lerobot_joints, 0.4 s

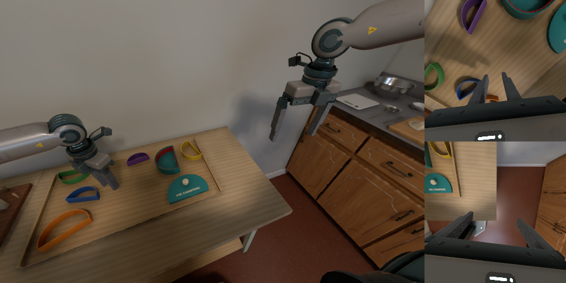R joints -20 133 22 121 -56 68 -140, 466 -360 282, 0 0 -100, 0 -100 0, 128. L joints 91 52 -97 113 -93 83 29, 558 278 84, 1 -1 -100, -53 -85 0, 39. Torso joints 724. Base. Camera 137 -19 597, 73 -17 -66, -23 -97 0
{"right_j1.pos": -19.9, "right_j2.pos": 132.7, "right_j3.pos": 22.3, "right_j4.pos": 120.9, "right_j5.pos": -55.8, "right_j6.pos": 68.0, "right_j7.pos": -139.9, "right_grip.pos": 100, "left_j1.pos": 90.8, "left_j2.pos": 51.9, "left_j3.pos": -96.8, "left_j4.pos": 112.9, "left_j5.pos": -92.7, "left_j6.pos": 83.3, "left_j7.pos": 29.4, "left_grip.pos": 30, "t1.pos": 724.2, "forward.pos": 0.0, "left.pos": 0.0, "turn_left.pos": 0.0}

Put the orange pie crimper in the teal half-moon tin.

{"right_j1.pos": -20.0, "right_j2.pos": 132.8, "right_j3.pos": 22.3, "right_j4.pos": 120.8, "right_j5.pos": -55.9, "right_j6.pos": 68.0, "right_j7.pos": -139.9, "right_grip.pos": 100, "left_j1.pos": 90.2, "left_j2.pos": 69.4, "left_j3.pos": -96.9, "left_j4.pos": 120.9, "left_j5.pos": -93.2, "left_j6.pos": 84.0, "left_j7.pos": -1.7, "left_grip.pos": 30, "t1.pos": 724.2, "forward.pos": 0.0, "left.pos": -0.1, "turn_left.pos": 0.0}
